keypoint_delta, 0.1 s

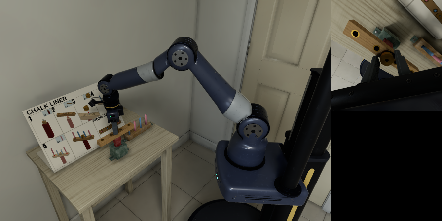R -230 661 877, 1 100 0, -20 0 98, 34. Base. Camera 813, 0 54 84, 100 0 0

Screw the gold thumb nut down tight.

R501500500519500510477500491 B500500500
